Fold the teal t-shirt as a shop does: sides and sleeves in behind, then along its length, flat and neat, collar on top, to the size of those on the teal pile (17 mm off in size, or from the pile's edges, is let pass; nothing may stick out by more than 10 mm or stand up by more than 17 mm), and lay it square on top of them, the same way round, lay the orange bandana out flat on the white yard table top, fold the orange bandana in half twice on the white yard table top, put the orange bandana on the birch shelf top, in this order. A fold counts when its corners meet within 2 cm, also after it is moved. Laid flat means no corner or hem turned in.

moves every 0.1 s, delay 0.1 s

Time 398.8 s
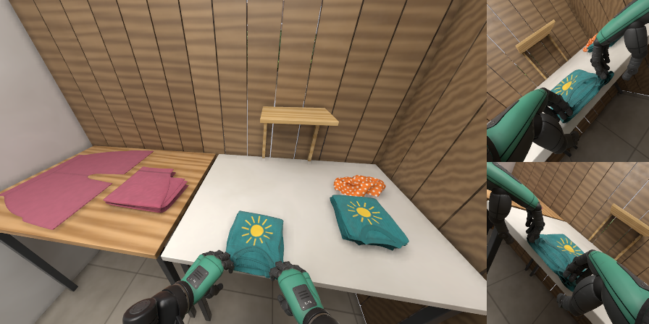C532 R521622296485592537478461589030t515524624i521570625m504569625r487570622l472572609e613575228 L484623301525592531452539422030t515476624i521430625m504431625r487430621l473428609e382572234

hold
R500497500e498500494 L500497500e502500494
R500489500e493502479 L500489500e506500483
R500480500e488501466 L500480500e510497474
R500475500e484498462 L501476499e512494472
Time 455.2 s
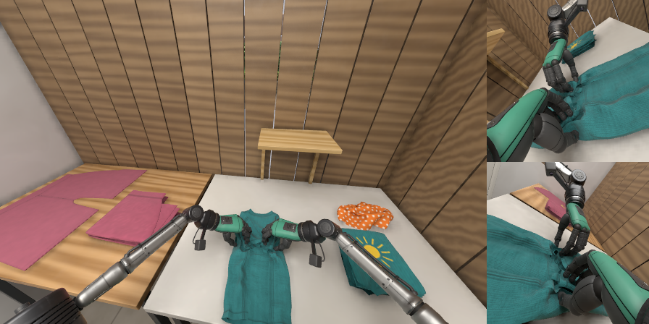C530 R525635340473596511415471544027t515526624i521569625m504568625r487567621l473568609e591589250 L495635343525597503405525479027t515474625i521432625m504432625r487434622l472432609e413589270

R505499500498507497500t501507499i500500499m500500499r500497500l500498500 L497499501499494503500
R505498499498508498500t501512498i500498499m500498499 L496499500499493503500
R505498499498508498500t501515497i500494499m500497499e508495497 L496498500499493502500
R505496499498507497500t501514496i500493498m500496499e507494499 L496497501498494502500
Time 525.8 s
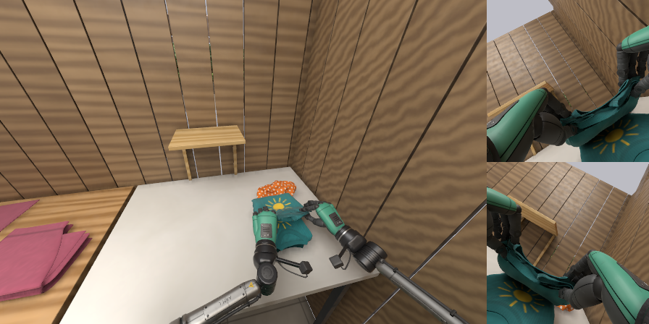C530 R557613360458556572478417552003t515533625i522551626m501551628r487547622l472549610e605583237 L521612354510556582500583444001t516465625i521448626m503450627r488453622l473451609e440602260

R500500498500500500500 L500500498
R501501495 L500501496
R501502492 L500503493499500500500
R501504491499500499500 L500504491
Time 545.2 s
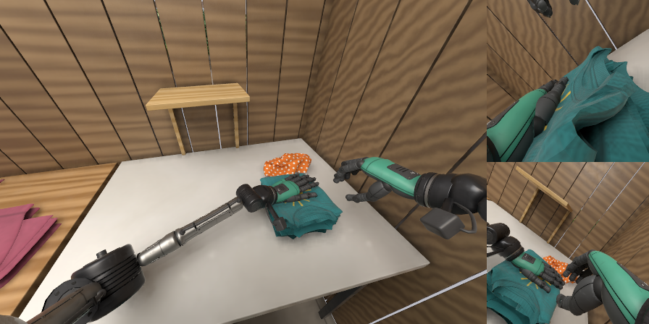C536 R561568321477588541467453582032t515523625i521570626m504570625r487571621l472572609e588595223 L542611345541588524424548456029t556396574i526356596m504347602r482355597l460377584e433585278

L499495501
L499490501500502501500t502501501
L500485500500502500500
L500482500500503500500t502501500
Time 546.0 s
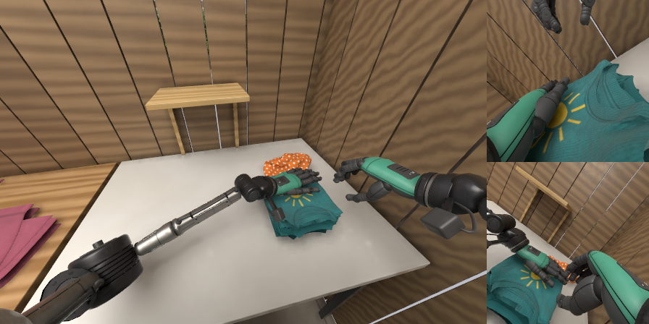C536 R561568321477588541467453582032t515523625i521570626m504570625r487571621l472572609e588595222 L542603344542588521421547460030t558397575i526357597m504347602r482356598l460378586e431581282

L495490488500503500500
L494491485500503500500
L493493482500503500500
L493494480
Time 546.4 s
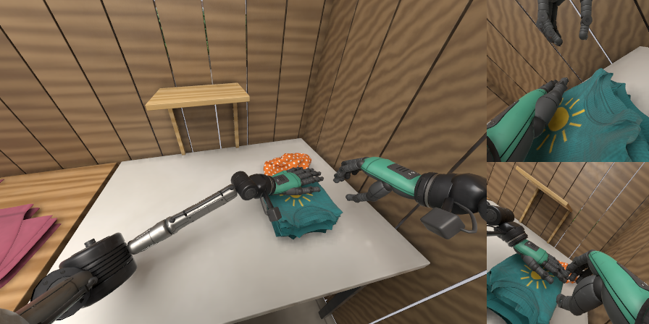C536 R561568321477588541467453582032t515523625i521570626m504570625r487571621l472572609e588595222 L540599340543588519420547464029t555396575i526357597m504347602r482355597l460377585e427580281

L492496480500502500500
L493497481500502500500
L494499485500502500500
L496500490
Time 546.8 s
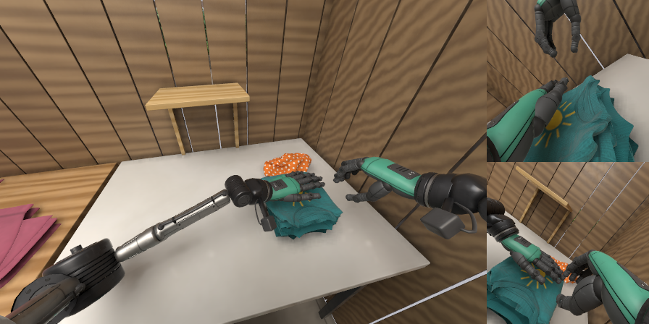C536 R561568321477588541467453582032t515523625i521570626m504570625r487571621l472572609e588595222 L537597332543588518419547466029t555396575i526357597m504347602r482355597l460377585e422581279

L498500495499501500500
hold
hold
hold
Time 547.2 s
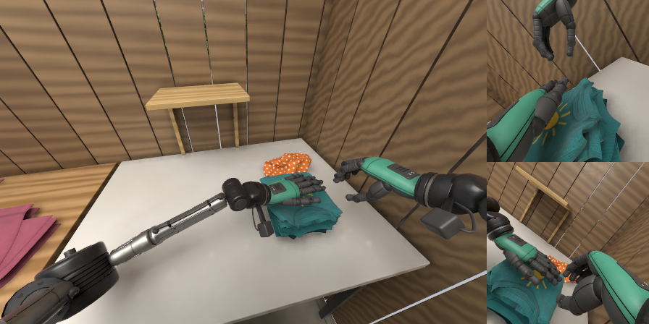C536 R561568321477588541467453582032t515523625i521570626m504570625r487571621l472572609e588595222 L536597329544588517418547467029t555396575i526357597m504347602r482355597l460377585e420581278

L498500498
L496500496
L494500493500501500500
L492500492
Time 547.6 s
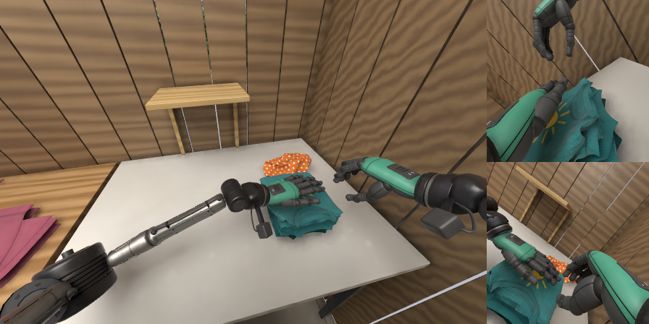C536 R561568321477588541467453582032t515523625i521570626m504570625r487571621l472572609e588595222 L535597328544588517418547467029t555396575i526357597m504347602r482355597l460377585e420581277

L490500490500501500500
L488500489500501500500
L487501487500502500500
L486502487500502500500
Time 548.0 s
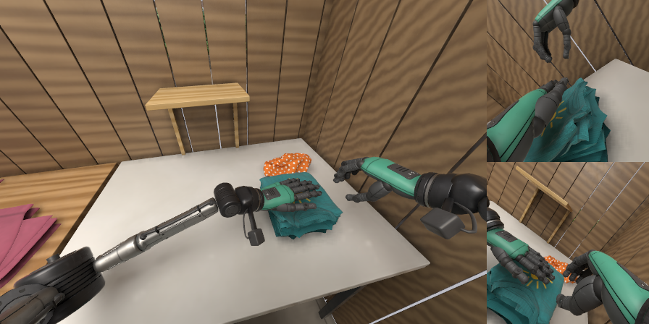C536 R561568321477588541467453582032t515523625i521570626m504570625r487571621l472572609e588595222 L531597324544588516418547468029t555396575i526357597m504347602r482355597l460377585e415581275

L485502487500502500500
L485502488500502500500
L485502489500502500500
L486503490500502500500
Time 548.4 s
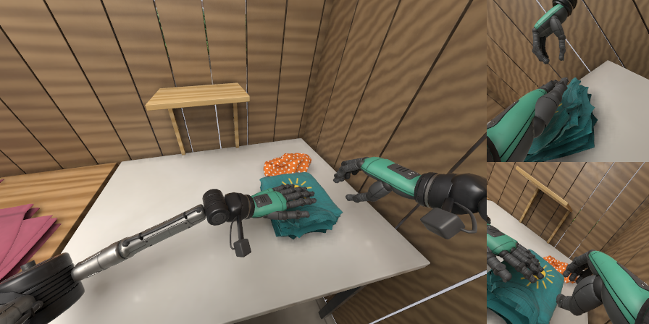C536 R561568321477588541467453582032t515523625i521570626m504570625r487571621l472572609e588595222 L525598319545588516417547471029t555396575i526357597m504347602r482355597l460377585e408580271

L486507491499502500500
L486509492499502500500
L486512493500502500500
L487513494500502500500
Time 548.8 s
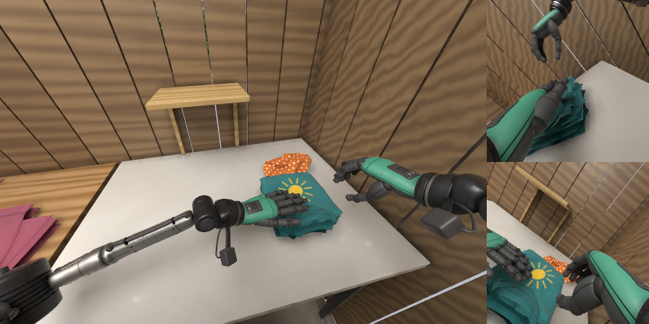C536 R561568321477588541467453582032t515523625i521570626m504570625r487571621l472572609e588595222 L520601315545588514416547473029t555396575i526357597m504347602r482355597l460377585e402577268

L489513494
L490511495
L493511495
L495510496
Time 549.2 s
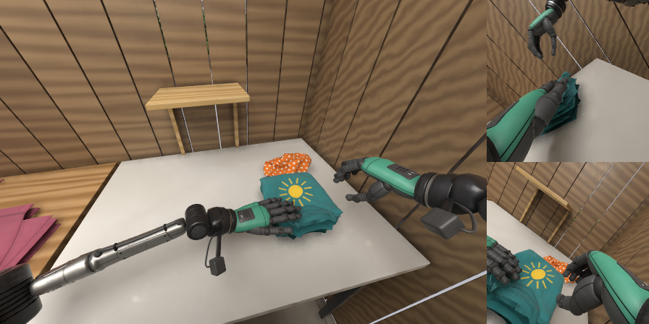C536 R561568321477588541467453582032t515523625i521570626m504570625r487571621l472572609e588595222 L515606313545588514416547474029t555396575i526357597m504347602r482355597l460377585e397575265

L497510497
L498508498
L499507498
L499506499
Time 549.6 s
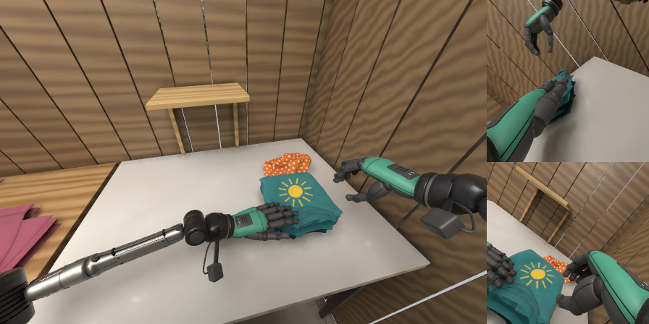C536 R561568321477588541467453582032t515523625i521570626m504570625r487571621l472572609e588595222 L514610312546588514416548474029t555396575i526357597m504347602r482355597l460377585e396575263

L500505499
Lr500501501
L500502500
Li501500500
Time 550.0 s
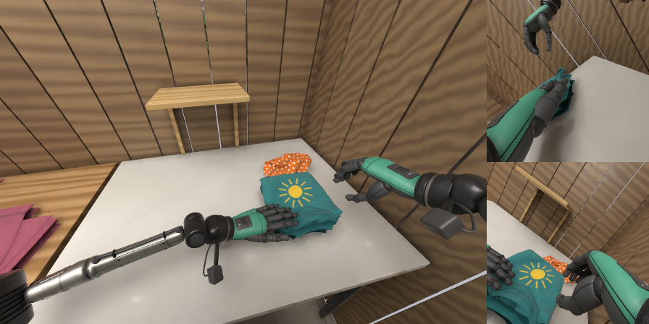C536 R561568321477588541467453582032t515523625i521570626m504570625r487571621l472572609e588595222 L514611312546588514416548474030t555396575i526357597m504346602r482354596l460377585e396576263

hold
Lm500500501l501500501
Lr500502502
hold
Lm501500500l500500499
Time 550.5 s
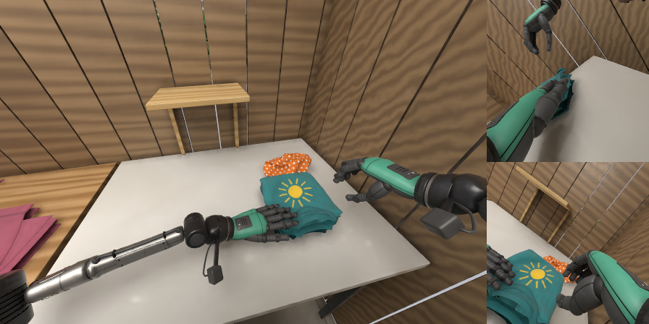C536 R561568321477588541467453582032t515523625i521570626m504570625r487571621l472572609e588595222 L514611312546588514416548474031t555396575i527356596m504345601r482354596l460376584e396576263

L500500499m500499499
L500497499r501502502
L500494500500499502500m500500499r501502503l500500499
L500489500499498502500
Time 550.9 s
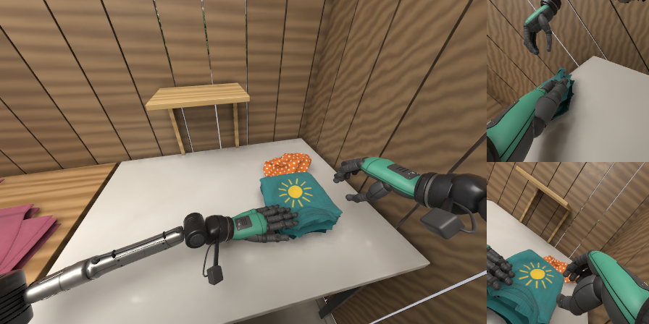C536 R561568321477588541467453582032t515523625i521570626m504570625r487571621l472572609e588595222 L514611311546588514416548474031t555396575i527356596m504345600r482355597l460378586e396575263

L500486499499497502500m500501500l500499497
L500485499500496501500m500501501r500500499l499498497
L499486500500495501500r499499498l499498498
L497487502499495501500l499498497
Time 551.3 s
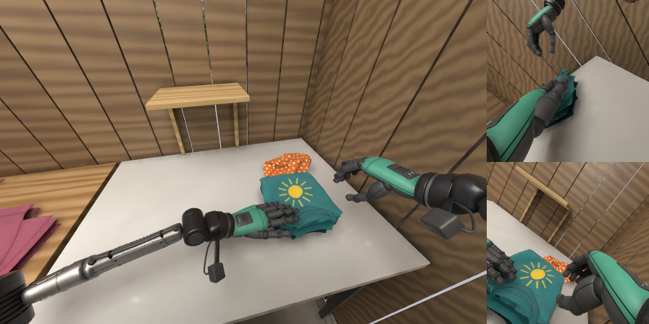C536 R561568321477588541467453582032t515523625i521570626m504570625r487571621l472572609e588595222 L514606311543589515416546471030t555396575i527356597m504346601r483357599l461379588e396576262

L495488503499495501500
L493489505500496501500l500498498
L491490506500496502500l500500499
L489491508500496502500
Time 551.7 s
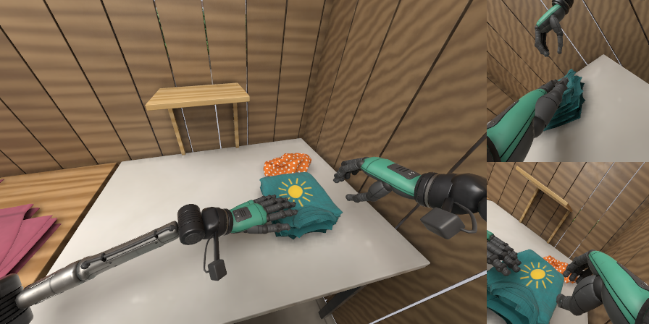C536 R561568321477588541467453582032t515523625i521570626m504570625r487571621l472572609e588595222 L512601312541590517418544464030t555396575i527356597m504347602r482356598l460377585e396576261

L487492509499495501500l500501501
L484493511499495501500
L483495512499496501500
L484496512500496501500
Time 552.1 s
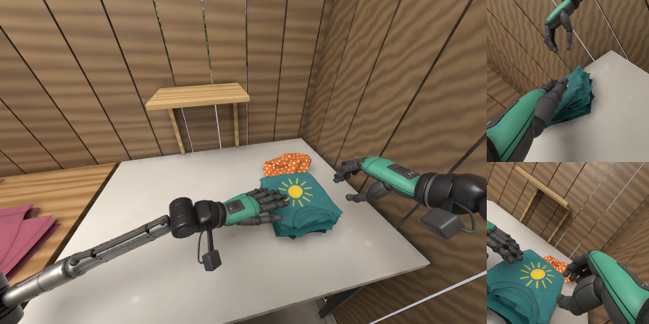C536 R561568321477588541467453582032t515523625i521570626m504570625r487571621l472572609e588595222 L507598316538591519419542459030t555396575i527356597m504347602r482356598l460377585e393574261

L486498511500497501500
L489498508500498501500
L492499506500498501500
hold
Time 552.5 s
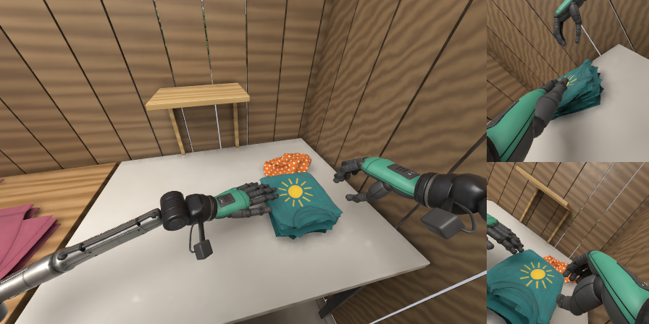C536 R561568321477588541467453582032t515523625i521570626m504570625r487571621l472572609e588595222 L501597321536591520421541455030t555396575i527356597m504347602r482356598l460377585e390570260

hold
hold
Lt501500500i499501501
Lt516514508i498507508m500505505r501501501
Lt522541526i496519518m500515514r502508508l501502503
